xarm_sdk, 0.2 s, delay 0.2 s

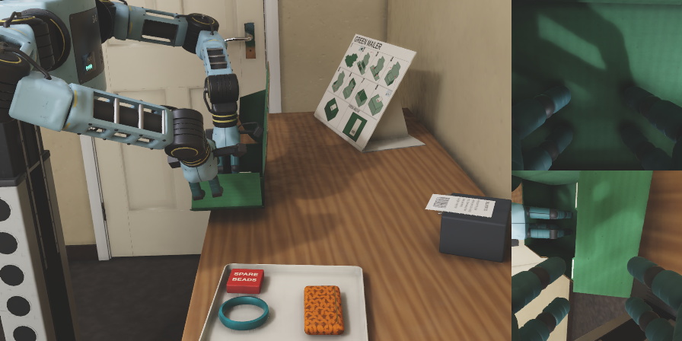R 381 -199 116, 5 77 -63, 12 -64 -76, 46, tips 19 -31 131, 19 31 131, -19 32 131, -19 -31 131. L 398 56 18, 0 0 -100, 4 -100 0, 40, tips 18 28 131, 19 -28 131, -19 -28 131, -19 29 131. Base. Camera 530 -1318 534, -4 94 -34, 100 3 -5
right.set_servo_cartesian([380.7, -198.9, 116.0, -129.7, -7.3, 2.0])
right.set_gripper_position(349)
right.move_thumb(18.7, -31.0, 131.0)
right.move_index(18.6, 31.0, 130.8)
right.move_middle(-18.6, 31.7, 131.3)
right.move_ring(-18.6, -30.6, 130.8)
left.set_servo_cartesian([398.2, 56.0, 17.7, 179.8, -0.2, 2.3])
left.set_gripper_position(302)
left.move_thumb(18.5, 28.3, 131.4)
left.move_index(18.6, -27.7, 131.2)
left.move_middle(-18.6, -28.0, 131.1)
left.move_ring(-18.6, 28.8, 131.4)
base.move(0.0, 0.0, 0.0)

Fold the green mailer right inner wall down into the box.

right.set_servo_cartesian([384.5, -204.7, 95.1, -124.2, -7.9, 1.7])
right.set_gripper_position(351)
right.move_thumb(18.7, -31.2, 131.1)
right.move_index(18.6, 31.4, 130.8)
right.move_middle(-18.6, 32.0, 131.2)
right.move_ring(-18.6, -30.9, 130.9)
left.set_servo_cartesian([396.3, 58.3, 3.8, 180.1, 0.4, 2.1])
left.set_gripper_position(305)
left.move_thumb(18.4, 28.4, 131.0)
left.move_index(18.6, -28.7, 132.3)
left.move_middle(-18.6, -28.0, 132.3)
left.move_ring(-18.6, 25.8, 132.0)
base.move(0.2, 0.1, 0.0)
